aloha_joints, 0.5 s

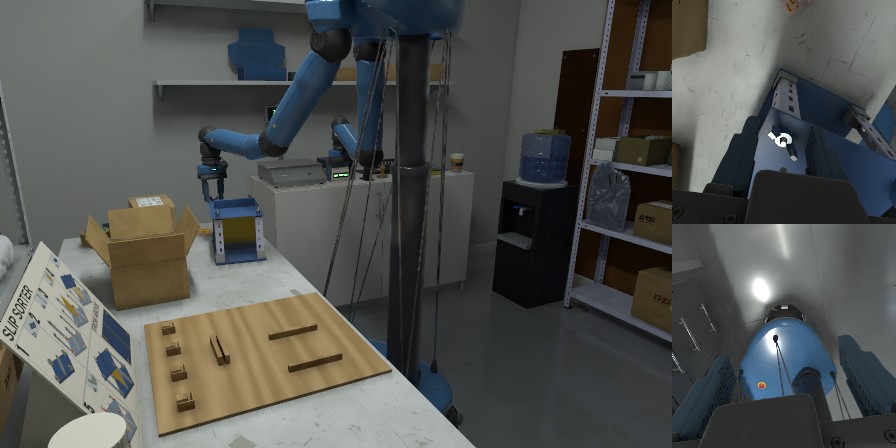R joints 52 -9 121 0 -112 0, 260 -442 187, 0 0 -100, -78 -62 0, 94. L joints -19 33 63 0 -96 -21, 598 36 179, 0 0 -100, -64 -77 0, 43. Torso joints 774. Base. Camera -352 1504 573, 30 -91 -28, -95 -31 0
[-0.336, 0.576, 1.104, -0.003, -1.679, -0.364, 0.46, 0.900, -0.153, 2.115, -0.001, -1.960, -0.001, 1.00, 0.774, 0.000, 0.000, 0.000]

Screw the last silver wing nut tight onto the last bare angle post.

[-0.333, 0.572, 1.111, 0.004, -1.681, -0.165, 0.00, 0.900, -0.154, 2.115, -0.001, -1.960, -0.001, 1.00, 0.774, 0.000, 0.000, 0.000]
